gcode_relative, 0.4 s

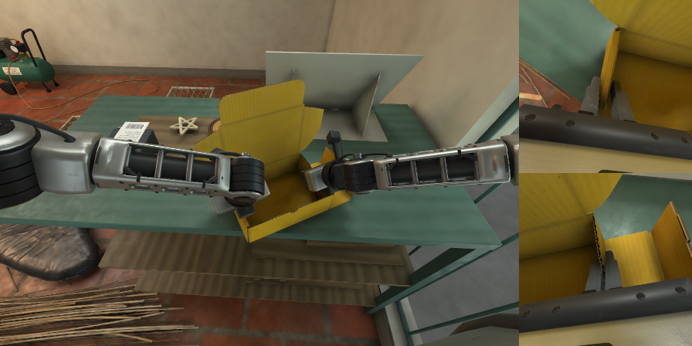R 500 -233 849, 69 16 -71, 22 -97 -1, 2. L 431 -26 864, 41 7 -91, 21 -98 1, 17. Base. Head -12 49. Camera 115 -16 1330, 65 -14 -75, -21 -98 0

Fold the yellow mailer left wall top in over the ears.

T1 G91 G1 X0.0 Y0.0 Z0.0 A0.0 B0.0 C0.0 S0.0
T2 G91 G1 X-0.8 Y-0.6 Z-2.4 A4.0 B-18.1 C-0.5 S15.9
